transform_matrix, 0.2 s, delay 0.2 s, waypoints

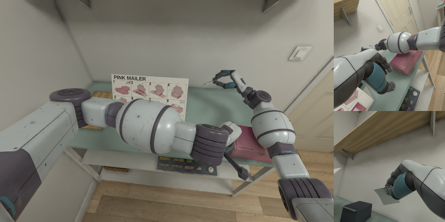R 905 -214 998, 43 81 -41, 60 9 80, 0, tips 21 49 152, 30 64 154, 6 69 154. L 474 -188 987, 17 -13 -98, -78 58 -21, 37, tips 22 -29 153, 30 -87 154, 6 -87 154. Base. Head 6 47. Camera 172 8 1484, 68 7 -73, 10 -99 0
right matrix: -0.679 0.598 0.426 0.905 0.585 0.091 0.806 -0.214 0.443 0.797 -0.411 0.998; gripper: 0.000; thumb: 0.021 0.049 0.152; index: 0.030 0.064 0.154; middle: 0.006 0.069 0.154
left matrix: -0.596 -0.785 0.172 0.474 -0.803 0.582 -0.127 -0.188 0.000 -0.213 -0.977 0.987; gripper: 0.037; thumb: 0.022 -0.029 0.153; index: 0.030 -0.087 0.154; middle: 0.006 -0.087 0.154
base: 0.000 0.000 0.000
head: 0.101 0.818

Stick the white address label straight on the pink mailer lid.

right matrix: -0.671 0.598 0.439 0.905 0.596 0.082 0.799 -0.214 0.442 0.797 -0.411 0.999; thumb: 0.022 0.057 0.150; index: 0.029 0.058 0.152; middle: 0.006 0.067 0.154
left matrix: -0.591 -0.789 0.169 0.474 -0.807 0.577 -0.124 -0.188 0.001 -0.209 -0.978 0.987; gripper: 0.036; thumb: 0.022 -0.030 0.153; index: 0.030 -0.087 0.155
base: 0.000 -0.028 0.000
